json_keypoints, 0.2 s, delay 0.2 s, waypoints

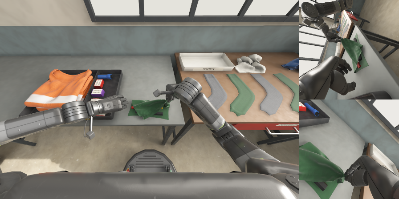R 415 -105 101, 0 0 -100, 100 9 0, 0, tips 14 41 125, 21 51 126, 5 51 126, -13 47 121, -28 49 109. L 382 169 81, 59 0 -81, -17 98 -12, 35, tips 15 -22 124, 21 -72 125, 4 -72 125, -12 -72 122, -28 -74 109. Base. Head 0 52. Camera 89 1 561, 58 0 -82, 0 -100 0
{"right": {"points": [415.3, -104.9, 221.1, 405.0, -105.8, 101.2, 424.9, -104.1, 101.1], "thumb": [14.1, 40.5, 125.0], "index": [21.4, 50.7, 125.8], "middle": [4.8, 50.7, 126.2], "ring": [-12.7, 47.2, 121.4], "little": [-28.0, 48.6, 109.5]}, "left": {"points": [311.6, 168.4, 177.8, 377.0, 195.7, 77.2, 386.5, 141.9, 83.8], "thumb": [15.4, -21.8, 124.3], "index": [21.1, -71.8, 125.4], "middle": [3.7, -71.9, 125.1], "ring": [-12.3, -71.6, 121.5], "little": [-27.7, -74.2, 109.3]}, "base": [0.0, 0.0, 0.000], "head": [0.002, 0.908]}

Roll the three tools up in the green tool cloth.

{"right": {"points": [434.3, -104.4, 239.9, 423.4, -105.7, 120.0, 443.3, -103.7, 119.9], "thumb": [22.0, 87.1, 94.7], "index": [18.1, 22.6, 111.0], "middle": [5.0, 35.5, 117.3], "ring": [-12.6, 47.2, 121.4]}, "left": {"points": [311.6, 169.7, 177.3, 377.3, 196.3, 76.6, 386.4, 142.6, 83.3], "thumb": [15.4, -22.0, 124.3], "index": [21.3, -71.7, 125.1], "ring": [-12.7, -71.5, 121.8], "little": [-27.7, -74.3, 109.3]}, "base": [0.8, 0.0, 0.000]}
